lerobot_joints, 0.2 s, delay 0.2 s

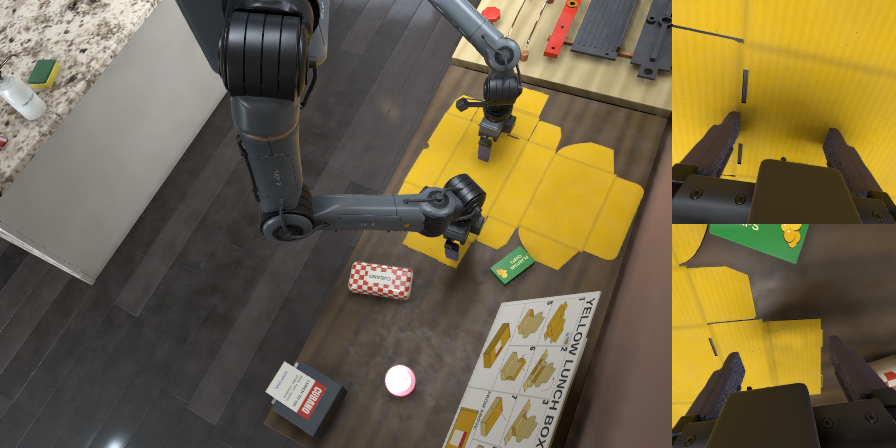R joints -15 8 -7 92 -27 -73 61, 313 -202 875, 2 4 -100, -43 -90 -4, 94. L joints 31 8 -63 43 -44 -42 62, 420 100 815, 0 0 -100, -49 -87 0, 94. Torso joints 693. Base. Camera 230 -734 2015, -17 45 -88, 98 3 -17
{"right_j1.pos": -14.8, "right_j2.pos": 8.1, "right_j3.pos": -7.5, "right_j4.pos": 91.7, "right_j5.pos": -27.5, "right_j6.pos": -72.8, "right_j7.pos": 61.2, "right_grip.pos": 100, "left_j1.pos": 31.2, "left_j2.pos": 8.4, "left_j3.pos": -63.1, "left_j4.pos": 43.3, "left_j5.pos": -44.5, "left_j6.pos": -42.1, "left_j7.pos": 62.2, "left_grip.pos": 100, "t1.pos": 693.4, "forward.pos": 0.0, "left.pos": 0.0, "turn_left.pos": 0.0}

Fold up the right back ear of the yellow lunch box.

{"right_j1.pos": -1.6, "right_j2.pos": 5.6, "right_j3.pos": -12.3, "right_j4.pos": 77.9, "right_j5.pos": -23.1, "right_j6.pos": -71.6, "right_j7.pos": 64.1, "right_grip.pos": 100, "left_j1.pos": 31.2, "left_j2.pos": 7.4, "left_j3.pos": -63.7, "left_j4.pos": 40.6, "left_j5.pos": -42.8, "left_j6.pos": -40.6, "left_j7.pos": 60.6, "left_grip.pos": 100, "t1.pos": 692.6, "forward.pos": -0.1, "left.pos": -0.1, "turn_left.pos": 0.0}
